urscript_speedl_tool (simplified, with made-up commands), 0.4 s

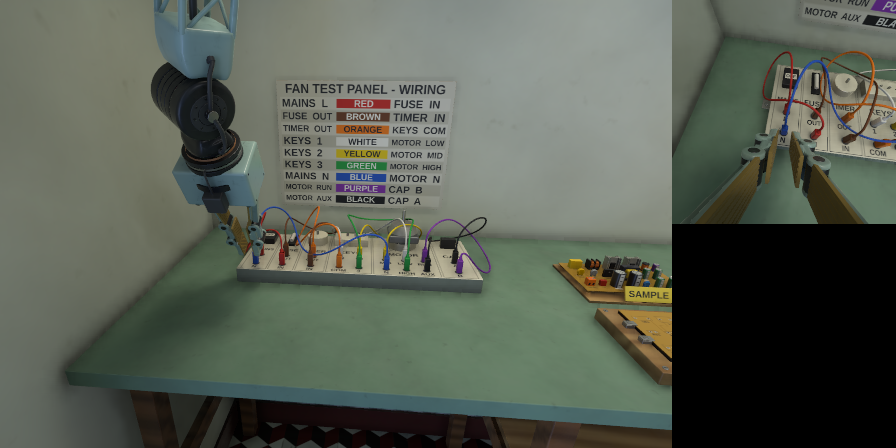R -181 316 694, 4 86 50, 100 0 -8, 20. Base. Camera 416, 0 36 93, 100 -1 0

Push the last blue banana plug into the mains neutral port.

speedl(in_tool([0.018, 0.002, -0.226, 0.01, -0.01, 0.00]), a=5)
rq_move(168)
set_base([0.000, 0.000, 0.000])
